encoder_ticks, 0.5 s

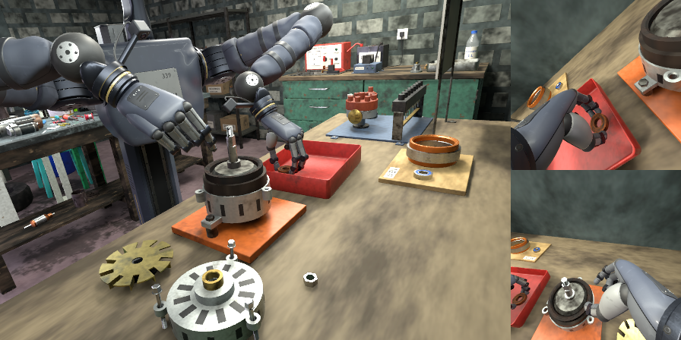R joints 109 58 -101 117 85 -43 70, 521 -105 194, -7 55 -83, 99 13 0, 25, tips 15 19 124, 15 74 125, 6 43 74, -10 40 66, -21 39 60. L joints 114 38 -125 133 54 -77 117, 448 153 49, 0 0 -100, -97 -26 0, 33, tips 15 -21 124, 24 -69 125, 7 -70 125, -10 -43 56, -22 -42 51. Torso joints 607. Camera 1002 -344 345, -75 55 -37, 62 78 -9
3286,2702,895,3381,3013,1559,2842,25,15,19,124,15,74,125,6,43,74,-10,40,66,-21,39,60,3340,2485,624,3567,2658,1175,3384,33,15,-21,124,24,-69,125,7,-70,125,-10,-43,56,-22,-42,51,607

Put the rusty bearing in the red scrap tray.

3284,2703,894,3383,3010,1561,2843,25,15,19,124,15,74,125,6,43,74,-10,40,66,-21,39,59,3289,2469,598,3553,2595,1180,3419,18,17,-35,121,22,-62,124,6,-64,123,-11,-44,55,-21,-42,51,609
